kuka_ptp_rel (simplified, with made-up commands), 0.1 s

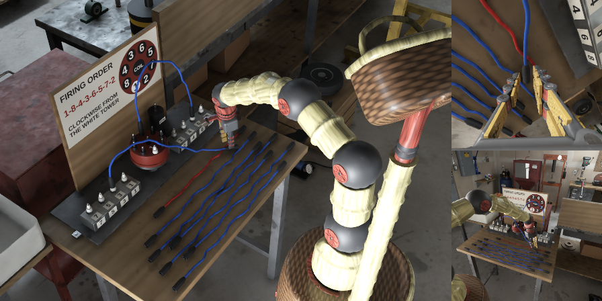R joints 38 5 63 60 -15 43 113, 512 -437 61, 3 -25 -97, 63 -74 21, 25. Torso joints 171. Base. Camera 52 937 1440, 23 -67 -70, -95 -32 0

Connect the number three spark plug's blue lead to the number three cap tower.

PTP_REL {A1 0.14, A2 0.78, A3 0.14, A4 -0.32, A5 -0.15, A6 -0.63, A7 0.08}
